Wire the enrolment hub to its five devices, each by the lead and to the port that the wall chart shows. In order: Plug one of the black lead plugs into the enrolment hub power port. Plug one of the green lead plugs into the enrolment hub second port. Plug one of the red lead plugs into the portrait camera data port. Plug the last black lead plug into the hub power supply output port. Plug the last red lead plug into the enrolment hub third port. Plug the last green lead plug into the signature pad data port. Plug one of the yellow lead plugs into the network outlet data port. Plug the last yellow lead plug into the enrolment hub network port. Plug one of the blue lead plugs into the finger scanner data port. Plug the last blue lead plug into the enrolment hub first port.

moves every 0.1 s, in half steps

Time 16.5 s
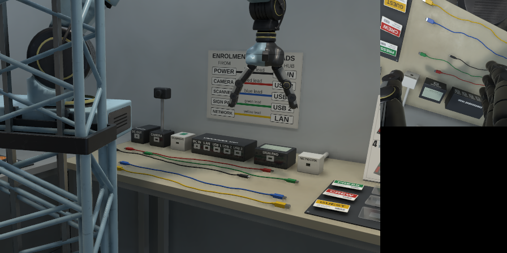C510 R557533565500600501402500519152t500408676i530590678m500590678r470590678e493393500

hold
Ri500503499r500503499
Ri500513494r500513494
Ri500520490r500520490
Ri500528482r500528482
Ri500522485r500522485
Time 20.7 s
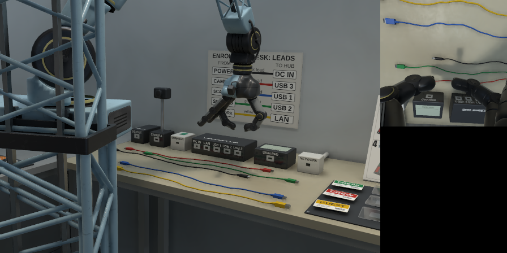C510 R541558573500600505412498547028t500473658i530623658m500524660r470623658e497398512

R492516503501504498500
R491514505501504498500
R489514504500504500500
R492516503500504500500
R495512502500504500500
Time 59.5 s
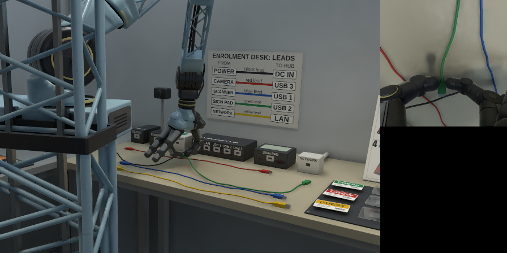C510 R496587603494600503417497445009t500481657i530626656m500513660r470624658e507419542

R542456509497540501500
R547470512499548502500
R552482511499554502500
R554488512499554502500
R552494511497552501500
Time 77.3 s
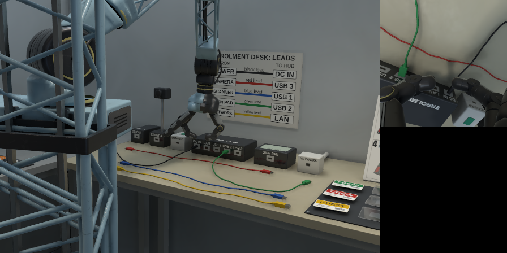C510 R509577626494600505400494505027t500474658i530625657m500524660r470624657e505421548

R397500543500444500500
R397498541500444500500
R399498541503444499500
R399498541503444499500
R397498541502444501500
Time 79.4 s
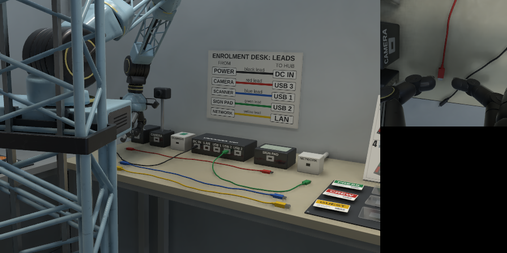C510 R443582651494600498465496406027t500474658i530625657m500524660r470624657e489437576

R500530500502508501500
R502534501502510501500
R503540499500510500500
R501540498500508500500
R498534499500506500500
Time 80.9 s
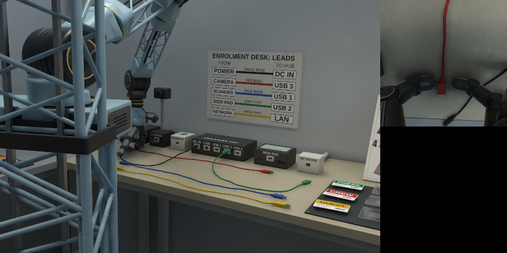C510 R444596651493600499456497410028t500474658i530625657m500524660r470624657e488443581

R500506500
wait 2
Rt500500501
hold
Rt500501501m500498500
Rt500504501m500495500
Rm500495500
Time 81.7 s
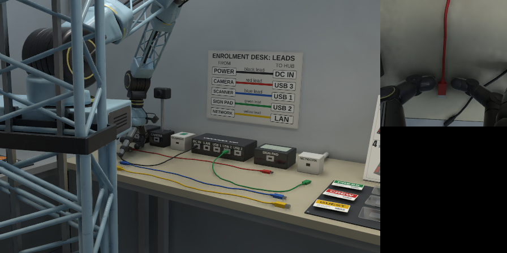C510 R444596651493600500456497410023t500476657i530625657m500522660r470624657e488444581

Rm500495500
Rt500503501m500495500
Rt500503500m500495500
Rt500503500m500495500
Rt500504500m500495500
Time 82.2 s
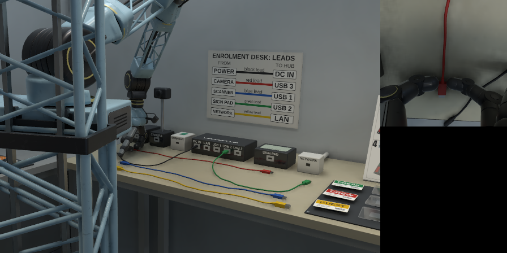C510 R444596651493600500456497410013t500479657i530625657m500515660r470624657e488444581

Rm500495500
Rt500502499i500499501m500494497r500499501
Rt500508495i500496503m500484490r500497503
Rt500515490i500492507m500475481r500494505
Rt500517490m500473481r500492506
Rt500518490i500492506m500471480r500492506
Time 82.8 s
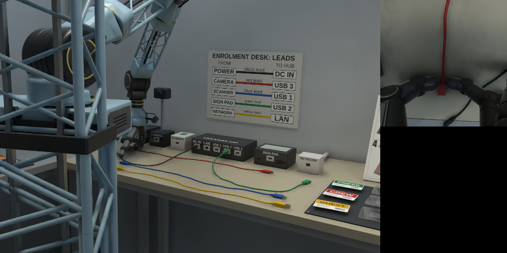C510 R444596651493600500456497410009t500481657i530622660m500513660r470621660e488444582

Ri500492506r500492506
Rt500519489i500492507r500492505
Ri500492506m500470479r500492505
Rr500492505
Rt500520488i500490508r500493504
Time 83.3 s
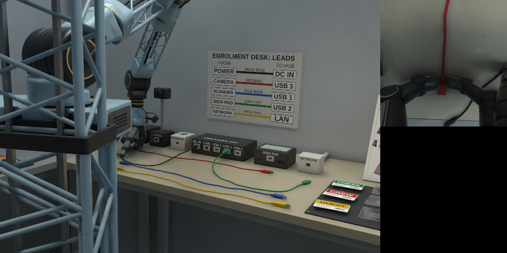C510 R444596651493600498457495410008t500481658i530617664m500512661r470608669e488444582

Rm500469478r500493504
Ri500502498r500503498
Ri500507494m500469477r500516489
Ri500509492r500517488
Ri500508493r500516488
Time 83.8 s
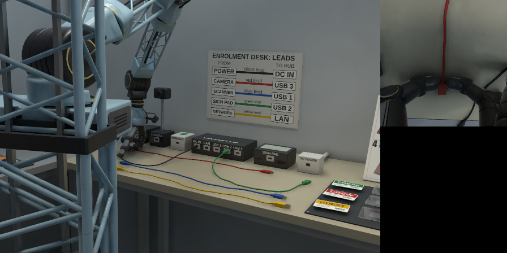C510 R444596651493600499457496410008t500482658i530622660m500513661r470617662e488444581

Rr500512490
Rr500506495
Rr500502498
Rr500499501
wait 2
R502496501
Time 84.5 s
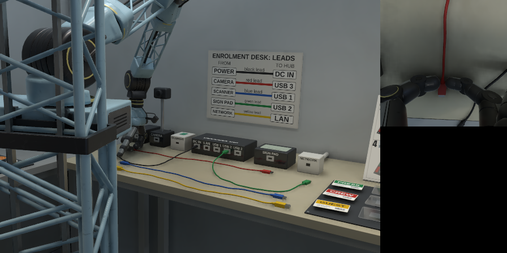C510 R444596651493600499457496410008t500482658i530626656m500513661r470626655e488444581

R502486501
R500464500
R500446500
R502432501500510500500
R504432500500522500500
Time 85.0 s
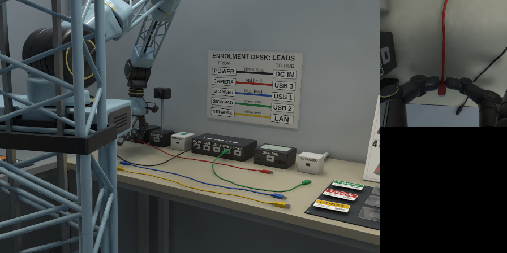C510 R444584651493600500452497412008t500482658i530626656m500513661r470626655e488437577

R509452499498538499500
R513478499498550499500
R514494502498556499500
R514496502500558500500
R513496499500558500500
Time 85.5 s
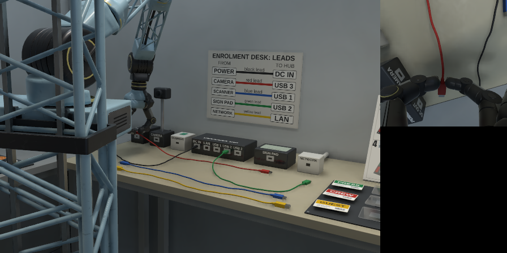C510 R447579651494600502420496440008t500482658i530626656m500513661r470626655e482428574

R515496500498556499500
R514498502499556497500
R514502502501558498500
R513504501500558500500
R515506500500556500500
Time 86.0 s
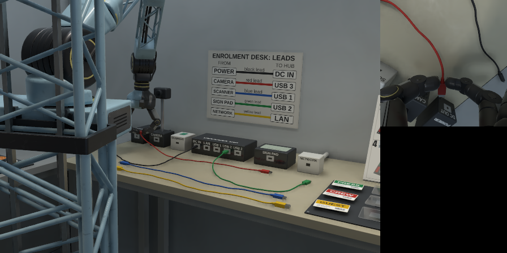C510 R451579652496600504400496495008t500482658i530626656m500513661r470626655e474424574

R515510500498556499500
R513510499498556499500
R514510502501552498500
R515514506501546498500
R517524516500532500500
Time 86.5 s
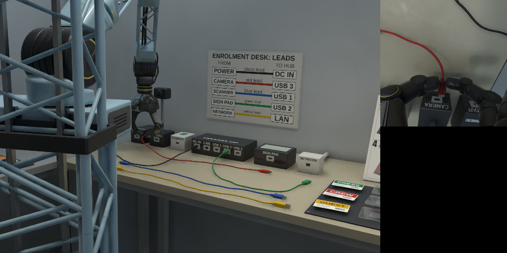C510 R455583653498600505409496541008t500482658i530626656m500513661r470626655e467423577

R519532526500518500500
R516528522e511530520
R509518515
R504508506
hold
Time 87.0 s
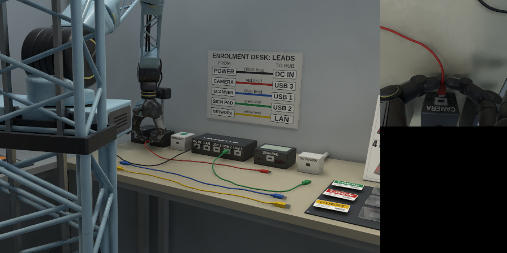C510 R458588657499600505411497545008t500482658i530626656m500513661r470626655e468429581

hold
hold
R503500503500502500500
R507500509
R508500512500502500500
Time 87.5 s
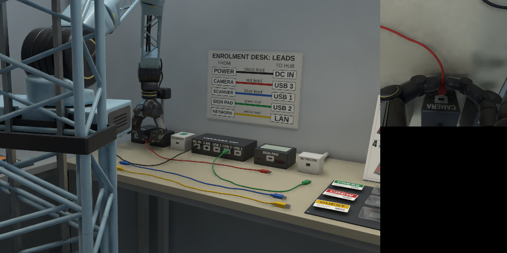C510 R459588658499600505411497546008t500482658i530626656m500513661r470626655e469429581

R506500511
R505502509
R504502506
R504504506
R504504506
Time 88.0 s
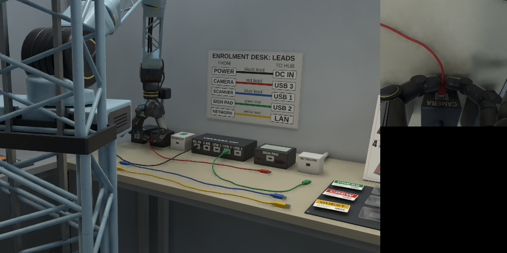C510 R460589660499600505411497546008t500482658i530626656m500513661r470626655e469431582

R504502506
R504498506
R505498509
R506498511
R508498512
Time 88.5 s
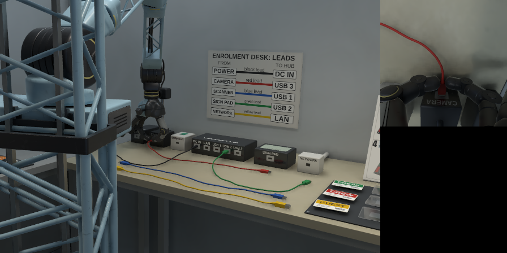C510 R461589661499600505411497546008t500482658i530626656m500513661r470626655e470432583

R508498512
R509498515
R511498516
R510498513
R509498515r500499501
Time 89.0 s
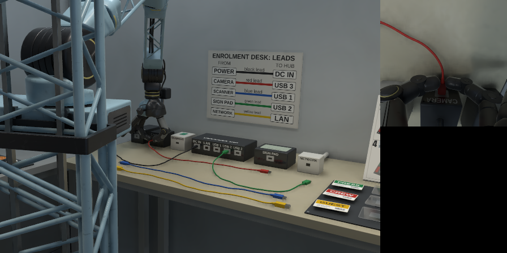C510 R461589662499600505411496546008t500482658i530626656m500513661r470626655e470433583

R509498515
Rr500498501
hold
Rr500498501
Rt500515491m500475484
R507498509t500505497m500491495r500501500
R506498507t500499500m500500501r500501500
R504498502m500501500
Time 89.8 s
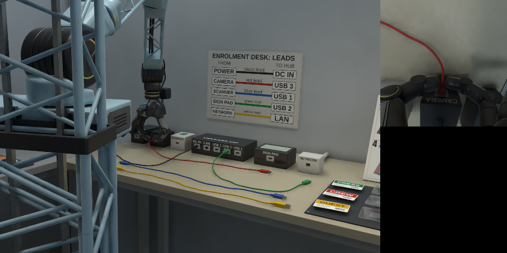C510 R461589662499600505411496546008t500481658i530626656m500513661r470626656e470433583

R503498499t500498500m500501500r500501499
R499498497m500501499r500499500
R499498497t500496500m500502499r500499500
Rt500494500m500508498
R501500498t500492500i500499501m500510499r500500501
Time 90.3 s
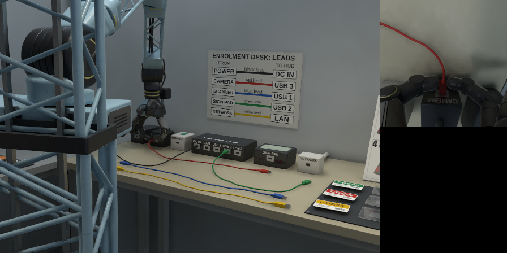C510 R461589662499600505411497546014t500479658i530626656m500516661r470625656e470432583

Rt500494500m500508499r500499502
Rt500498500m500504500r500499501
R498498499i500499501
R497492497
R496484494
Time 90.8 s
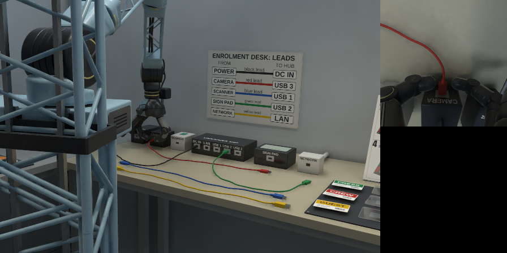C510 R461588661499600505411497546028t500473658i530625657m500524660r470624657e470431582

R492468488
R485456480500498500500
R466454479500484500500
R450464480498468499500
R436482487498456499500
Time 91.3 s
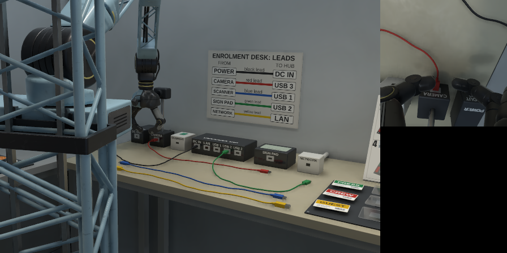C510 R454578657499600505407497536028t500473658i530625657m500524660r470625657e467423577

R427496492498448499500
R422502495500444500500
R424502495500444500500
R424504495500444500500
R424506495500444500500
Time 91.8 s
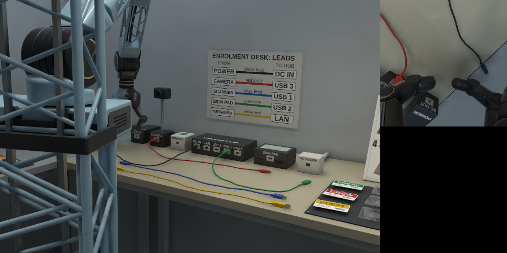C510 R434578655497600504401498486028t500473658i530625657m500524660r470625656e464424579

R424508495499444502500
R424508493500444500500
R430510496500448500500
R433512495500454500500
R441520494500466500500
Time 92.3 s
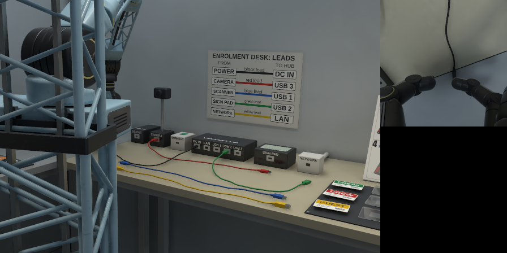C510 R415581654496600502419498441028t500473658i530625657m500524660r470625656e461429584

R450528494500478500500
R465528496499490502500
R481520498
R494510499
hold
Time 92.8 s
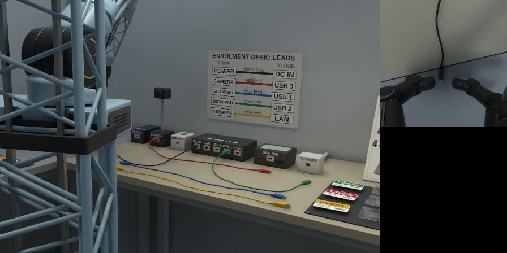C510 R406586653495600501426498433028t500473658i530625657m500524660r470625656e457433588

hold
hold
R503508499
R503520499500498500500
R504530500
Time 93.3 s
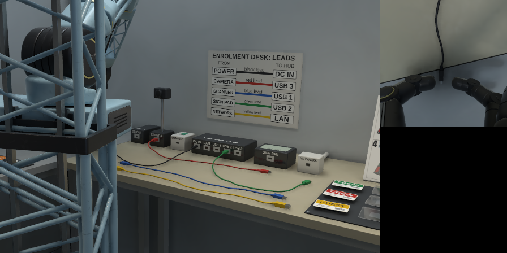C510 R407588652495600501426497433028t500473658i530625657m500524660r470625656e457435588

R504534502502498501500
R502532501
R501526498
R501518498
R500510500
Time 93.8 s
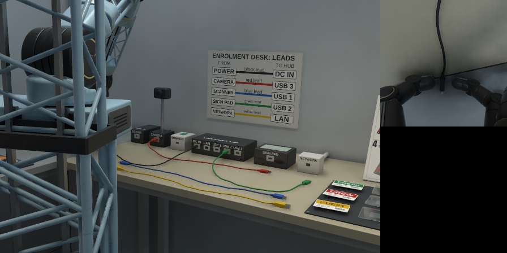C510 R407596653495600502427498432028t500473658i530625657m500524660r470625656e457439591

R500504500
R500502500
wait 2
R501498498t500503500m500496500
R501494498t500505500m500495500
R500494500m500495500
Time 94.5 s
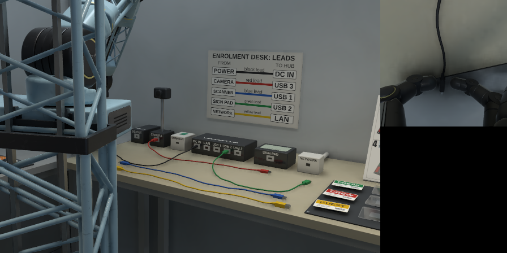C510 R407596653495600502427498432021t500476658i530625657m500521660r470625656e456439591

Rt500504500m500495500
Rt500503500m500495500
Rt500503500m500495500
Rt500503500m500495500
Rt500504500m500495500
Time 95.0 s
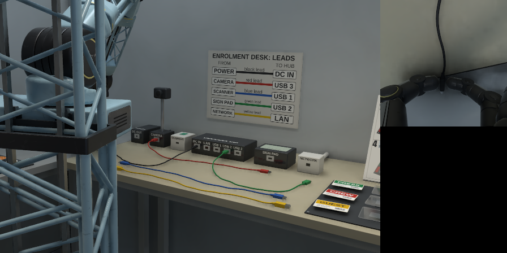C510 R407596653495600502427498432010t500481658i530625657m500514660r470625656e457439591

Rt500504500m500495500
Rt500504500m500495500
Rt500504500m500495500
Rt500500499m500499499
Rt500502498i500498501m500495497r500498502
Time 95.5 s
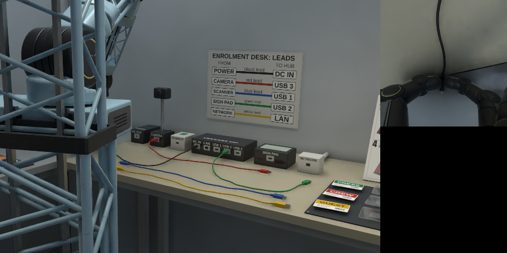C510 R407595653495600502427498432003t500484659i530625657m500510661r470625656e457439591

Rt500504497i500497502m500493496
Rt500504498i500497502r500497503
Rt500505498i500495504r500496504
Rm500492496r500495504
Ri500496504m500491495r500494505
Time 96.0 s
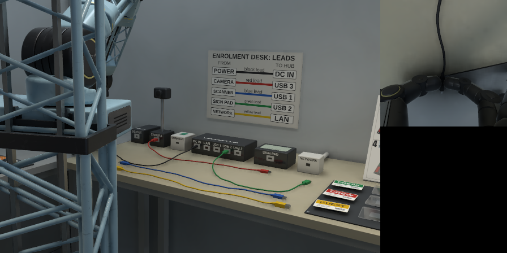C510 R407595653495600502427498432003t500484658i530619662m500510661r470619662e457439591

Rt500506497i500495504m500490495r500495504
Rm500490494r500496503
hold
Rt500507496i500498502m500488493r500497502
hold
Rt500508495i500497502m500487492r500497502
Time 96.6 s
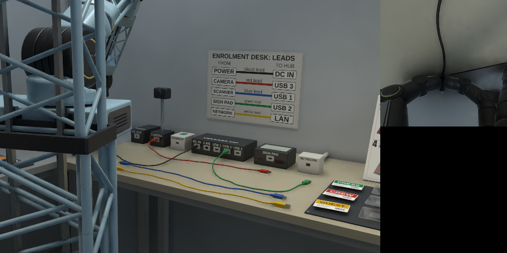C510 R407595653495600502427498432003t500484658i530615666m500510661r470614666e457439591

Rt500509495i500501499m500486492
hold
Rt500510495i500498501m500485491r500498502
Rt500510494m500484490r500497502
Ri500496503m500483490
Rt500511494i500495503m500482489
Rt500511493m500482488r500498501
hold
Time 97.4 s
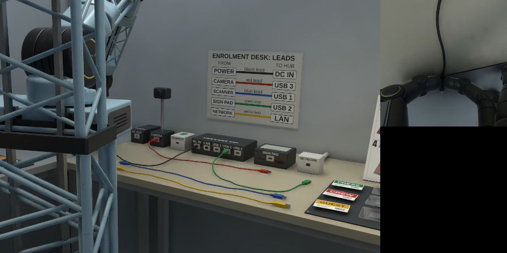C510 R407595653495600502427497432003t500484658i530611667m500510661r470609669e457439591

Rt500512493i500495503m500480487r500497502
hold
Rt500513492i500494504m500479486r500497502
hold
Rt500514491i500494504m500478485r500496502
hold
Rt500515491i500494504m500477484r500496502
Rt500515490m500476483r500496502
hold
Rt500516490i500495503m500475482r500495503
Rt500516489m500474481
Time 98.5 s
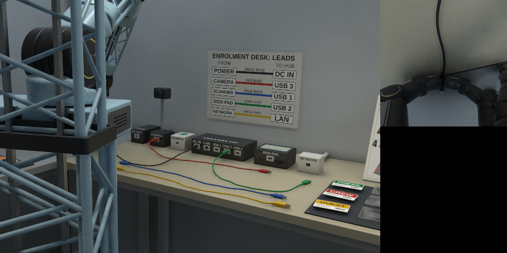C510 R407595653494600501427496432003t500484659i530609669m500510661r470604671e458439591

hold
R502502501502500496500t500517489i500494503m500473480r500495503
hold
R500504500t500518488i500493504m500472479r500494503
Rt500519487i500492505m500471478
hold
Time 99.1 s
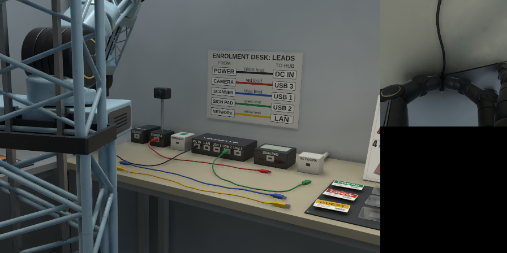C510 R407595652494600501427496432003t500484659i530606670m500510661r470603672e458439591

R502504501i500507495m500470477r500508496
Ri500516488r500517489
Ri500516488r500517488
Ri500516487r500515488
Ri500510491r500513489
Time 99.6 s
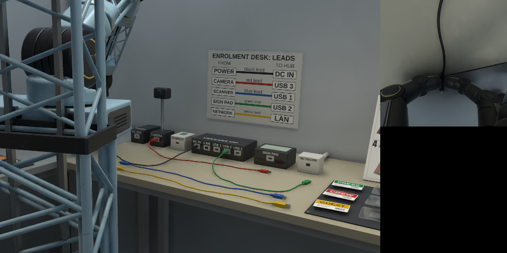C510 R407595653495600501427498432003t500484659i530622659m500510661r470619661e457439591

Ri500505496r500508493
Ri500501499r500503497
Ri500499501
hold
hold
R500492500
